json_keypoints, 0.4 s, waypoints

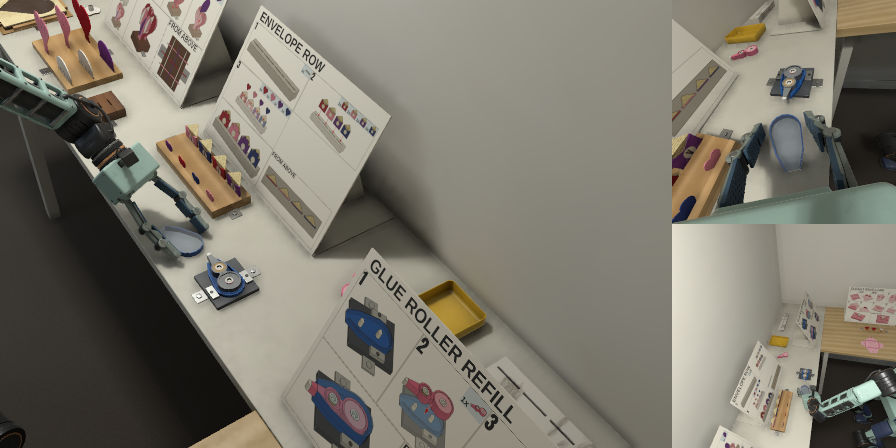R 555 -52 24, 13 -78 -61, -99 -17 0, 70. Camera -45 -850 1055, 56 42 -71, 64 -76 5
{"arm": {"points": [539.2, 41.6, 96.9, 599.5, -44.5, 23.5, 510.8, -59.7, 23.6]}}

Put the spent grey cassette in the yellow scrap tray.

{"arm": {"points": [543.3, 19.4, 120.9, 597.0, -71.0, 47.6, 507.5, -79.5, 47.7]}}
